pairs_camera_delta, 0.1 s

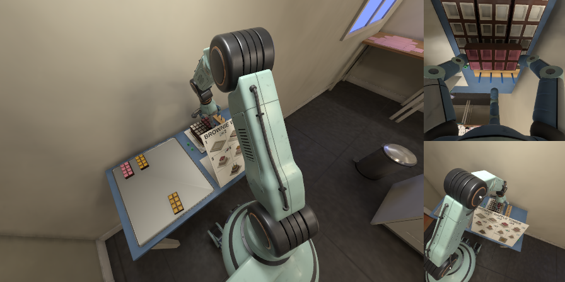R -1 -129 823, 18 46 87, -16 -86 49, 92, tips 0 -58 146, 46 27 147, -44 25 147. Base. Camera 700, 0 -60 -80

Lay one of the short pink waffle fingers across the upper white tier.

position x=-1 y=+7 z=+9 rotation rx=+0.0 ry=+0.3 rz=+0.4 grip=-3 thumb thumb_x=+0 thumb_y=+2 thumb_z=+0 index index_x=-2 index_y=-2 index_z=+0 middle middle_x=+0 middle_y=+0 middle_z=+0
